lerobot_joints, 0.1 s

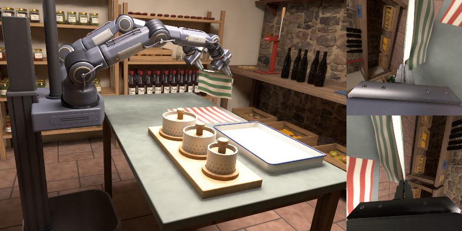R joints -1 63 12 35 -29 42 -92, 821 -161 202, 67 14 -73, 72 15 68, 2. L joints -29 67 -25 43 -25 44 -47, 776 50 203, 66 14 -73, -72 -16 -68, 2. Torso joints 538. Base. Camera -77 -1348 417, 42 85 -31, 90 -43 5
{"right_j1.pos": -1.0, "right_j2.pos": 63.4, "right_j3.pos": 12.0, "right_j4.pos": 35.0, "right_j5.pos": -29.1, "right_j6.pos": 42.4, "right_j7.pos": -92.4, "right_grip.pos": 2, "left_j1.pos": -29.2, "left_j2.pos": 66.5, "left_j3.pos": -24.7, "left_j4.pos": 42.6, "left_j5.pos": -24.9, "left_j6.pos": 43.7, "left_j7.pos": -46.6, "left_grip.pos": 2, "t1.pos": 537.8, "forward.pos": 0.0, "left.pos": 0.0, "turn_left.pos": 0.0}

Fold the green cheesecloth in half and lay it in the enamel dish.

{"right_j1.pos": -0.9, "right_j2.pos": 63.4, "right_j3.pos": 12.1, "right_j4.pos": 35.1, "right_j5.pos": -29.0, "right_j6.pos": 42.3, "right_j7.pos": -92.5, "right_grip.pos": 4, "left_j1.pos": -29.3, "left_j2.pos": 66.6, "left_j3.pos": -24.8, "left_j4.pos": 42.5, "left_j5.pos": -24.9, "left_j6.pos": 43.8, "left_j7.pos": -46.5, "left_grip.pos": 4, "t1.pos": 537.8, "forward.pos": 0.0, "left.pos": -16.7, "turn_left.pos": -0.7}
